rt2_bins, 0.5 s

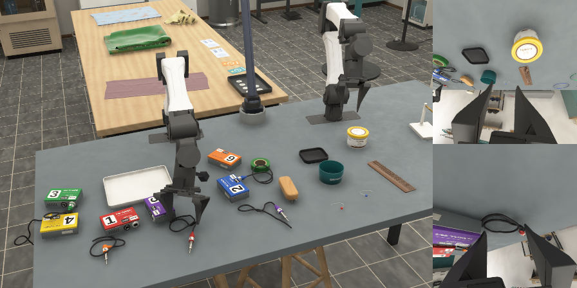R 557 -320 24, 50 -23 -84, 41 91 0, 75. L 267 261 144, 52 -18 -84, 32 95 -1, 45. Camera 1529 -363 831, -85 12 -51, 17 99 -4

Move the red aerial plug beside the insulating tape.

0 156 134 143 127 124 123 1 128 128 128 128 128 128 101
